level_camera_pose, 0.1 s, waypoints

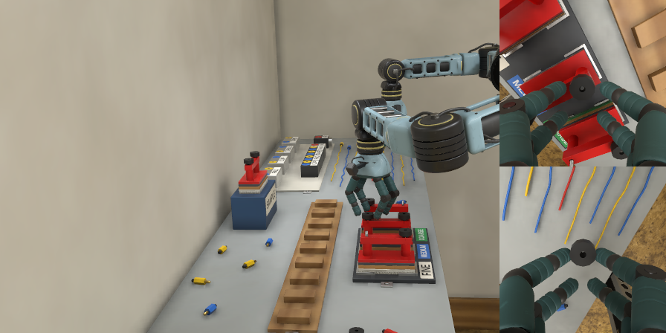R 402 463 2075, 0 100 0, 98 0 21, 22, tips 19 -19 131, 19 20 131, -19 13 129, -19 -13 130. L 247 492 1527, 0 100 0, -76 0 65, 34, tips 19 25 131, 19 -25 131, -19 -25 131, -19 24 131. Base. Camera 596, -2 24 97, 100 6 0
R601616769500600500598500521022t500500500i500500500m500500500r500500500 L562623632500600500424500565034t500500500i500500500m500500500r500500500 B500500500

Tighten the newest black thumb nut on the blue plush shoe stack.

R601616769499600500598501521005t500504499i500493498 L557623633500600500407500464034i500499500m500501500 B500501500
